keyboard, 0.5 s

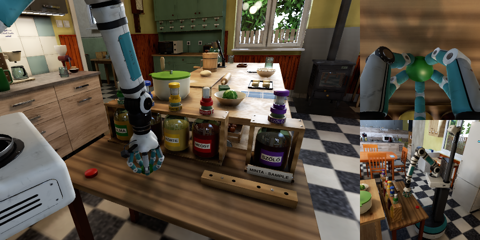R -138 440 587, 1 100 0, -21 0 98, 38, tips 0 -28 145, 26 -9 145, 15 22 146, -16 22 146, -26 -8 145. Base. Camera 491, -1 40 92, 100 3 0

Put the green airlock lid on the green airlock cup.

> a39 r87 w59 x15 thumb 0 -1 1 index 0 0 1
